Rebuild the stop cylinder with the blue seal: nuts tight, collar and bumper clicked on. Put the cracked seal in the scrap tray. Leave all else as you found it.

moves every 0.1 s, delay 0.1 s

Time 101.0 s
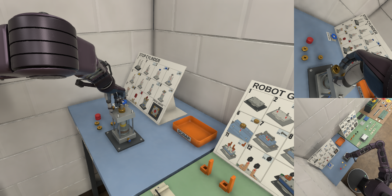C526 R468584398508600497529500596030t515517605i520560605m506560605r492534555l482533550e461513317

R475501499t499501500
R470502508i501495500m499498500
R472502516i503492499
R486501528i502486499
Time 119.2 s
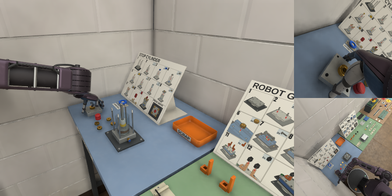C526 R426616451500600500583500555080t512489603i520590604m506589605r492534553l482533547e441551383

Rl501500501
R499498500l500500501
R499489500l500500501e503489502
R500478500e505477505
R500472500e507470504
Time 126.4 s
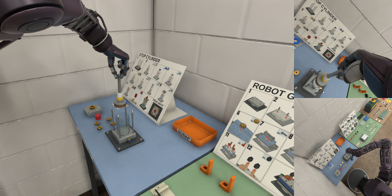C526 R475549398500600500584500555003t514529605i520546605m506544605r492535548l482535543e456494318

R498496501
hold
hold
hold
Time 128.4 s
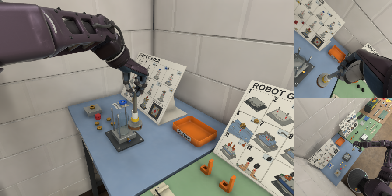C526 R492556367500600500584500555003t512529604i520546605m505544605r492536547l482535543e449509290

R511543475
R508545481
R505543488
R503539493
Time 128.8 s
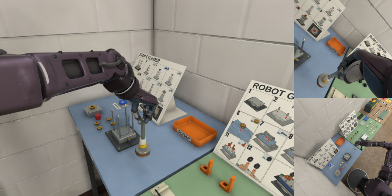C526 R497573356500600500584500555003t512529604i520546605m505544605r492536547l482535543e446518285

R501531497
R500523499
R499514500
R499508500
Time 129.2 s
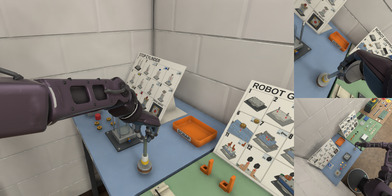C526 R499587353500600500584500555003t512529604i520546605m505544605r492536547l482535543e447521285

R499503501
hold
hold
R499501500
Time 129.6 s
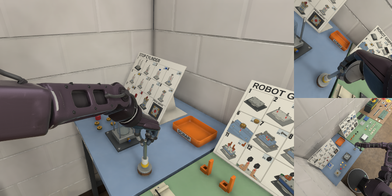C526 R498589354500600500584500555003t512529604i520546605m505544605r492536547l482535543e447522286

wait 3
R500501501t500511496i499495498m500497498r500501499
Rt499501500i500507502m500493492r500501500
Rt499485502i498524503m499487478r500500501l500500501
Rt499469501i496534501m499490467r500499503l501499503
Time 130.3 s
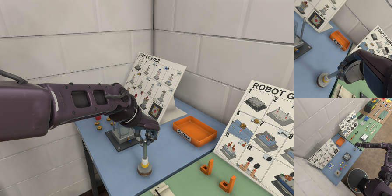C526 R498589353500600500584500555004t512528605i520550606m505541601r492536547l482535543e447522286

Rt500466499i494533497m500499468r500499504l501498504
Rt502474497i495522495m502504480r500498507l500499504
Rt502486497
Rm501501497l500500501
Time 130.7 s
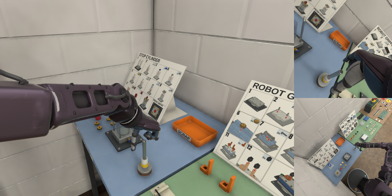C526 R498589353500600500584500555053t512494604i514584605m505535564r492534553l482533547e447522286

Rt500497499m500501499l500500501
Rl500500501
Rl500500501
Rl500500501
hold
Rl501500501
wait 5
Rt500514501i499490500
Rt500517501i499488500
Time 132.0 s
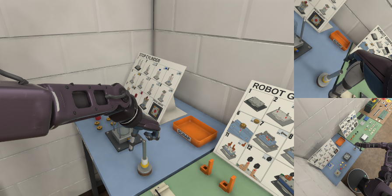C526 R498589353500600500584500555059t513489603i513586605m505537563r492534555l482533550e447522286

Rt500515501i500488500
Rt500513500i500490500
Rt500505500i500496500m500500499
Rt500509500i500492500m500500498r500500499l500500499
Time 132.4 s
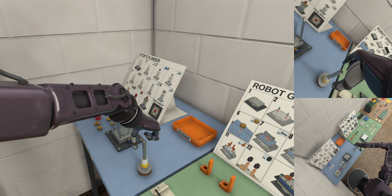C526 R498589353500600500584500555035t513507605i513572605m505537563r492534555l482533550e447522286

Rt500504500i500495500m500500499r500500501l500499500
Rt500499500i500499500r500500501
Rt500504499i500494499r500501500l501500500
Rt500501500i500498500m500500501r500501500l500501500
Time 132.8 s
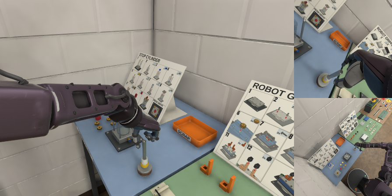C526 R498589353500600500584500555025t513513604i513566605m505537561r492533556l482532550e447522286

Rt500507499i500492499m500500499r500500499l500501499
Rt500499500i500502500m500500501r500499500l500500501
R499501500501500501500
R499503500504500502500l500500501
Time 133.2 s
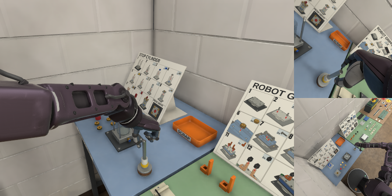C526 R498589353500600500584500555019t513517604i513561605m505537561r492534555l482533549e447522286

R499505499507500504500
R499507499511500507500r500501500e496507494
R499509499514500509500e496509494
R499510499516500510500e496508495
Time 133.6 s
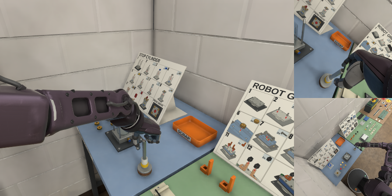C526 R498591353494599509584500555024t513514604i513565605m505537563r492533555l482533550e446523284

R499510498516500510500e497508497
R499511498516500509500
R500514499514500508500
R500520499511500506500
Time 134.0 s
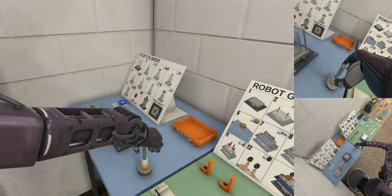C526 R498595353480594529584500555024t513514604i513565605m505537563r492534556l482533550e445527283

R499524500507500504500
R499525501504500502500
R499520501
R499511501
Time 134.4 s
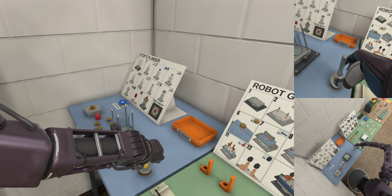C526 R498604353474588539584500555024t513514604i513565605m505537563r492534556l482533550e446532285

hold
hold
R498499501
hold
Rt500505500i500496500
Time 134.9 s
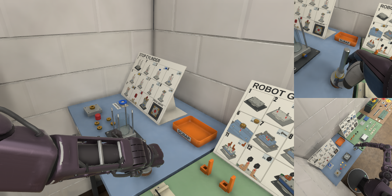C526 R498607353474588540584500555024t513514604i513565605m505537563r492534556l482533550e447534286

hold
hold
Rt500503500i500496500
Rt500503500
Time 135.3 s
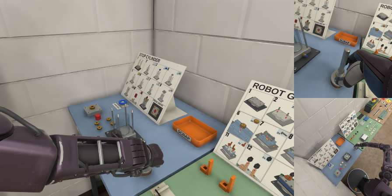C526 R498607353474588540584500555018t513518604i513561605m505537563r492534556l482533550e447534286

Rt500503500i500496500
Rt500503500i500496500
Rt500503500
Rt500503500i500496500
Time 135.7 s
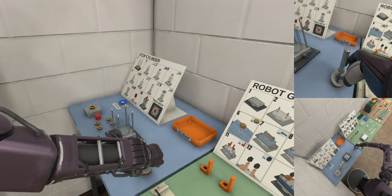C526 R498607353474588540584500555012t513521604i513557605m505537563r492534556l482533550e447534286

Rt500498500i500496500
hold
Rt500502500i500499500
Rt501508499i501495499m500500498r500500499l500500498
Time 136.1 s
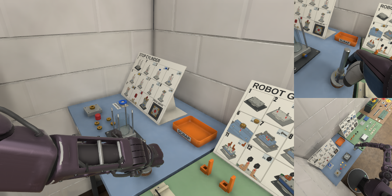C526 R498607353474588540584500555012t513521604i513554605m505537563r492534556l482533550e447534286

Rt500512497i501492497m500500497r500500497
R499495501t500510498i501491497l501500498
R499486501t500510498i501490497m500500497l501500498
R499474501m500500497r500500498
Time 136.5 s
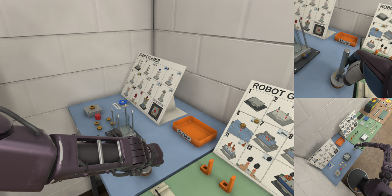C526 R498606353474588540584500555008t513524604i513553605m505537560r492534553l482533548e447534286

R499464501r500500498l500500498
R499457501m500500497r500500498l500500498
R499456501e492485490
R495458503m500500497r500500498l500500498
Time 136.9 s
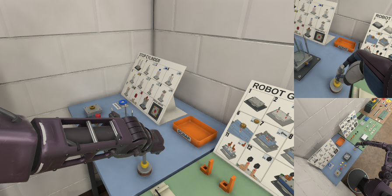C526 R498592353475588540584499555008t513524605i513552605m505537556r492534551l482533546e444529282

R486463509
R475472515
R463484523m500501498r500501498l500501498
R455495528
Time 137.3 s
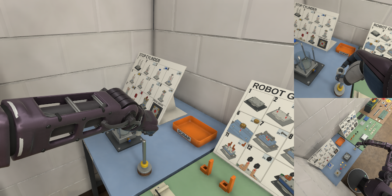C526 R492579357475588540584499555008t513524605i513552605m506537554r492534549l482533544e440525278

R451500531
R452503530
R454510529r499501499l500501500
R462522524
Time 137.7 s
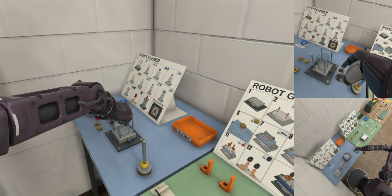C526 R473579368475588540584499555008t513524605i513552605m506538553r492535548l482534543e439525277

R477538515
R490550507e514511514
R498556502e513515514
R499554500e511521515
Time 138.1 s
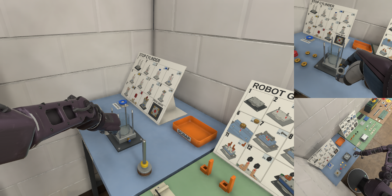C526 R465595373474588540584500555008t513524605i513552605m506538553r491536547l482535543e443529281

R499550500e508524513
R499541500e505523511
R499530500e503517508
R499519500e501512505
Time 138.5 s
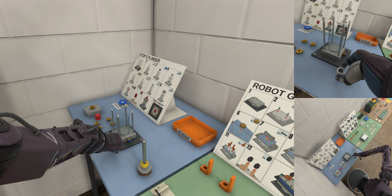C526 R464614373474588540583500555008t513524605i513552605m506538553r491536547l482535543e447537287

hold
hold
hold
hold
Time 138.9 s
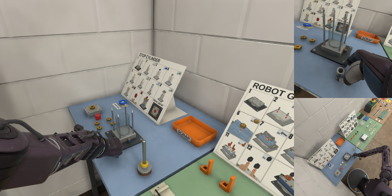C526 R464617372474588540584500555008t513524605i513552605m506538553r491536547l482535543e447540288

hold
R500500501
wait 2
Rt500509498i501493498
Rt500504499i500497499
Rt500499500i500501500
Rt500497500i500503500
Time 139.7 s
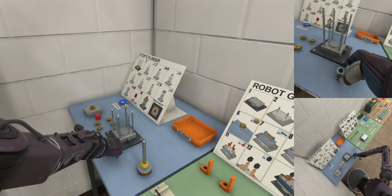C526 R465617372474588540584500555008t513524605i513553605m506538553r491536547l482535543e447540288

Rt500495500i500504500
Rt500489500i500511500m500499504r500500502l500499502
Rt500491500m500500505r500499503
Rm500500505r500499506l501498505
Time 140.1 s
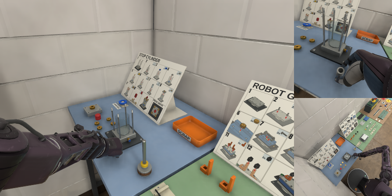C526 R465617372474588540584500555016t513519605i513558605m506538553r491536547l482535543e447540288

Rt500498500m500500505r500499505l500499502
Rm500499504
Ri500503501m500499504l500500501
Rr500500502
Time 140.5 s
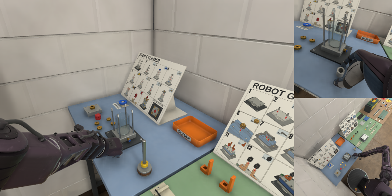C526 R464617372474588540584500555025t513513605i513564605m506537560r491534553l482533547e447540288

R500499501i500504501
R500490501l500500501
R500477501l500500501
R500461500l500500501
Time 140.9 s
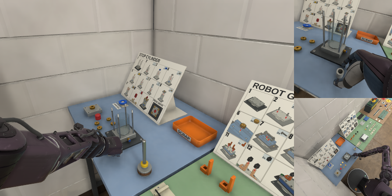C526 R465614372474588540584500555026t513513605i513567606m506536562r491534555l482533548e447539288

R500449499i500499499l501500501
R503451491502500502500
R508463483504500504500
R513473477507500505500l500500501
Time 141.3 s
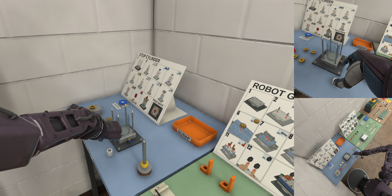C526 R466596370473587541584500555026t513513605i513566605m506536562r491534555l482533549e444530282

R515484476508499505500
R515495476508499505500
R515502477507500505500
R514503478507500505500
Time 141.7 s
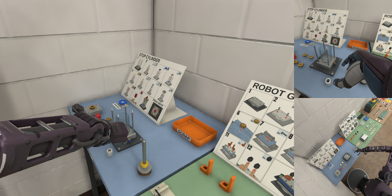C526 R472591360467580550584500555026t513513605i513566605m506536562r491534555l482533550e436528275

R512502481506500504500
R508501487505500502500
R506500491503500501500
R505501492503500502500
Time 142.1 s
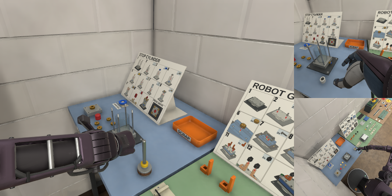C526 R477592354464575556584500555026t513513605i513566605m506536562r491534555l482533550e434529273

R504501492
R505501492503500502500
R505500493503500502500
R505501493503500502500
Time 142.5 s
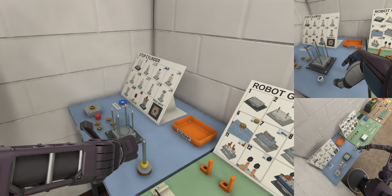C526 R479592350462572558584500555026t513513605i513566605m506536562r491534555l482533550e434529273

R505501493502500501500
R505501492502500501500
R505501492502500502500e501502501
R505501492503500502500e501503501
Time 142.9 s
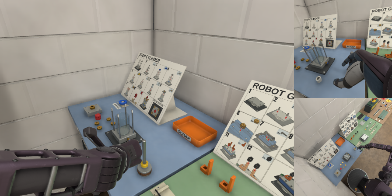C526 R481593347460569561584500555026t513513605i513566605m506536562r491534555l482533550e434529273

R506501494503499502500e501507501
R506503494e501509502
R507504492503500501500e500511501
R507503491503501502500e497514500
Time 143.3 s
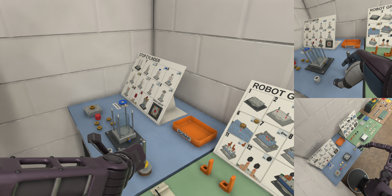C526 R484593344458566562583500555026t513513605i513566605m506536562r491534555l482533550e435531273

R507503491503501502500e497516500
R507505492503501502500
R508502493503500501500
R507502495503500501500
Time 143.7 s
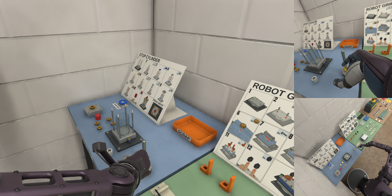C526 R486595341457562565584500555026t513513605i513566605m506536562r491534555l482533550e434536274

R507502494502500501500
R506502494502500502500
R506503494502500502500
R516510501502500501500e505528513
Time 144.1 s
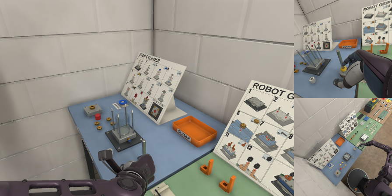C526 R489595338455559567584500555026t513513605i513566605m506536562r491534555l482533550e435540275

R530521513e513549531
R531531524e517553541
R521531531500501501500
R506527530
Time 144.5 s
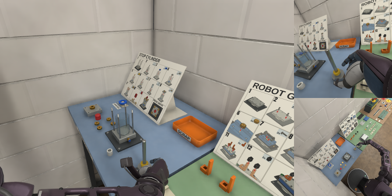C526 R499604344455557568583500555026t513513605i513566605m506536562r491534555l482533550e439555285

R495520526
R491512517
hold
hold
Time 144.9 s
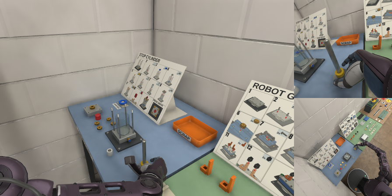C526 R498611352455557569584500555026t513513605i513566605m506536562r491534555l482533550e441562292

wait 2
Rt500505500i500495500
hold
Rt500505500i500495500
Rt500505500i500496500
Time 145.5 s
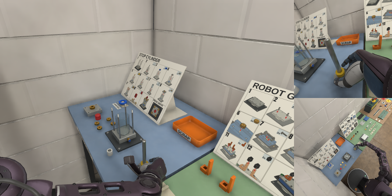C526 R498611352455557569584500555021t513516605i513563605m506536562r491534555l482533550e440562292

Rt500504500i500496500
Rt500505500i500496500
Rt500505500i500496500
Rt500503500i500496500
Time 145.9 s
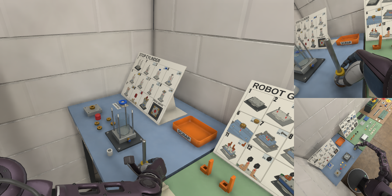C526 R498611352455557569584500555014t513520605i513558605m506536562r491534555l482533550e440562292

Rt500500499i500496500
Rt500507498i500495499
Rt501515496i502488496m500500498r500500498l500500498
Rt502522493i503481493m500500497l501500498
R499499501499500499500r500500498
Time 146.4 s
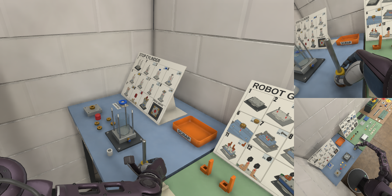C526 R498611352455557568584500555010t513523604i513555605m506536561r491534554l482533549e440562292

R498498503496499497500t502521493i503481493m500500497r500500498l501500498
R497496504493499495500m500500497r500500498
R496494506489500493500r500500498l500500498
R495493507485500491500m500500497r500500498l500500498
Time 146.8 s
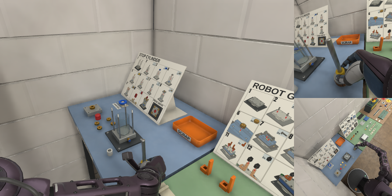C526 R498611353457564564583500555009t512524604i514555605m506537558r492534552l482533547e440560290

R495493508483500489500
R494494508483500489500t503520493m500500497r500500498l500500498
R494494509483500489500
R493495509483500489500m500501498r500501498l500501498
